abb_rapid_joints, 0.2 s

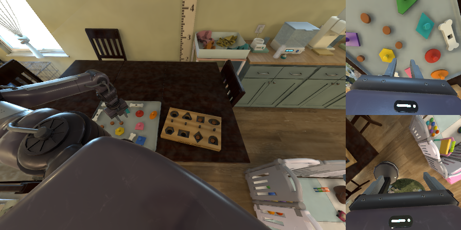R joints -15 131 8 107 -66 34 124, 430 -408 301, 0 0 -100, 0 -100 0, 110. L joints 93 110 -114 110 -71 -8 -8, 257 515 80, 0 0 -100, 99 -11 0, 36. Torso joints 885. Base. Head 35 55. Camera 112 42 670, 47 33 -82, 57 -82 0
T_ROB_R: MoveAbsJ [-15.4,131.3,8.2,107.2,-65.6,34.1,123.6], vmax, fine, tool0;
T_ROB_R: g_MoveTo 110.0;
T_ROB_L: MoveAbsJ [93.5,110.0,-113.6,109.9,-71.1,-7.7,-7.6], vmax, fine, tool0;
T_ROB_L: g_MoveTo 36.4;
Set_torso [885.3];
Set_base [0.0,0.0,0.0];
Set_head [34.7,55.0];

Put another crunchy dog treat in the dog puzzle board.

T_ROB_R: MoveAbsJ [-15.3,131.4,8.2,107.1,-65.7,34.3,123.5], vmax, fine, tool0;
T_ROB_L: MoveAbsJ [92.3,111.4,-114.6,105.4,-68.1,-6.6,-16.0], vmax, fine, tool0;
Set_torso [884.4];
Set_base [0.0,-0.1,0.0];
Set_head [34.6,55.0];
